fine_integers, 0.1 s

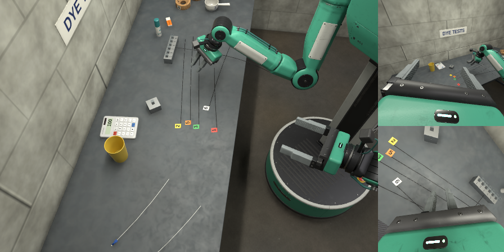R 504 -484 957, 42 -22 -88, 10 -95 29, 24. L 578 70 1253, 43 -90 -7, -87 -40 -28, 110. Camera 980 268 1963, -25 -45 -86, -83 56 -6
50422,-48404,95737,28012,2393,6038,2402,57793,7017,125260,14973,-12752,16752,11000

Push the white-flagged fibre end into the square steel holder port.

50988,-44262,93762,28885,5277,4201,2402,57869,7023,125238,14969,-12756,16756,11000
